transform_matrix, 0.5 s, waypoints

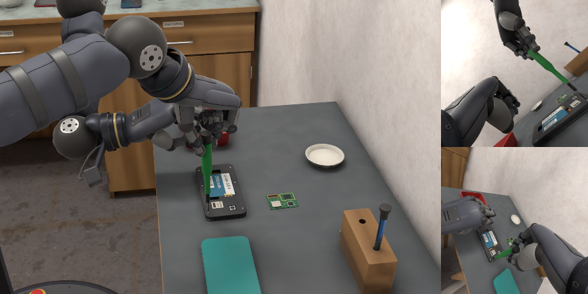R 439 -165 1023, 6 1 -100, 69 73 5, 2, tips 17 35 124, 17 59 125, 6 45 63, -10 43 56, -22 42 50. L 429 -49 962, 84 25 -49, -51 3 -86, 0, tips 21 -44 80, 18 -48 125, 6 -43 74, -10 -40 67, -22 -39 60. Base. Camera 509 -868 1489, -6 83 -56, 100 7 -1
right matrix: -0.725 0.686 0.061 0.439 0.687 0.726 0.005 -0.165 -0.041 0.046 -0.998 1.023; gripper: 0.002; thumb: 0.017 0.035 0.124; index: 0.017 0.059 0.125; middle: 0.006 0.045 0.063; ring: -0.010 0.043 0.056; little: -0.022 0.042 0.050
left matrix: 0.198 -0.511 0.837 0.429 -0.969 0.027 0.246 -0.049 -0.149 -0.859 -0.489 0.962; gripper: 0.000; thumb: 0.021 -0.044 0.080; index: 0.018 -0.048 0.125; middle: 0.006 -0.043 0.074; ring: -0.010 -0.040 0.067; little: -0.022 -0.039 0.060
base: 0.000 0.000 0.000

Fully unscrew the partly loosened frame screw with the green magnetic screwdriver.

right matrix: -0.957 0.285 0.051 0.439 0.287 0.957 0.029 -0.166 -0.040 0.042 -0.998 1.019; gripper: 0.000; thumb: 0.020 0.057 0.115; index: 0.020 0.037 0.116; ring: -0.011 0.042 0.056
left matrix: 0.195 -0.520 0.831 0.430 -0.969 0.026 0.244 -0.049 -0.148 -0.854 -0.499 0.962; index: 0.017 -0.048 0.124; middle: 0.006 -0.043 0.075
base: 0.001 0.000 0.001
